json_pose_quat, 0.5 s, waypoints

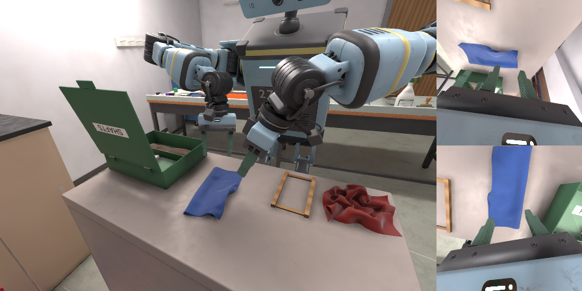R 458 -118 124, 13 1 -99, 46 -88 5, 65. L 569 27 172, 0 -42 -91, 100 -1 0, 40. Base. Camera 943 169 420, -78 -45 -44, -48 88 -5
{"right": {"position": [0.458, -0.118, 0.124], "rotation": [0.011, 0.968, 0.241, 0.067], "gripper": 0.065}, "left": {"position": [0.569, 0.027, 0.172], "rotation": [0.153, 0.695, 0.686, -0.151], "gripper": 0.040}, "base": [0.000, 0.000, 0.000]}

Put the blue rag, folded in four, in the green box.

{"right": {"position": [0.470, -0.114, 0.115], "rotation": [0.016, 0.920, 0.390, 0.043]}}
